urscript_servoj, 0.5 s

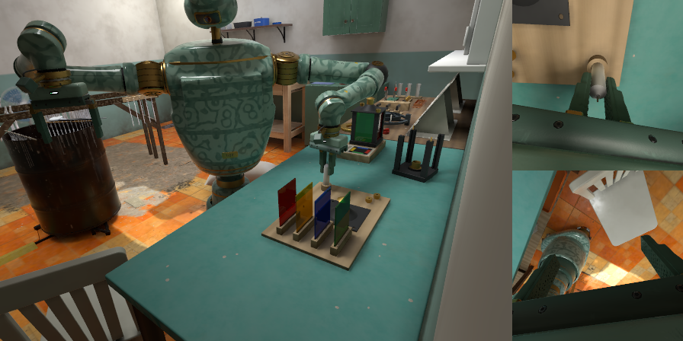R joints 119 77 -91 112 152 -134 87, 403 -395 293, 0 0 -100, 0 -100 0, 110. L joints 81 73 -91 132 103 -96 32, 350 300 81, 0 0 -100, -84 -54 0, 19. Torso joints 304. Base. Camera 1161 -57 477, -90 14 -41, 17 98 -6
servoj([2.0758, 1.3414, -1.5823, 1.9623, 2.6507, -2.3448, 1.5212]) # right
rq_move(0) # right
servoj([1.4168, 1.2784, -1.5942, 2.3083, 1.8011, -1.6780, 0.5653]) # left
rq_move(211) # left
set_torso([0.304])
set_base([0.000, 0.000, 0.0000])

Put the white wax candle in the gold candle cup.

servoj([2.0766, 1.3415, -1.5824, 1.9637, 2.6514, -2.3452, 1.5228]) # right
servoj([1.5541, 1.4179, -1.5088, 2.3418, 2.0568, -1.8299, 0.5178]) # left
rq_move(255) # left
set_base([0.000, 0.000, -0.0003])
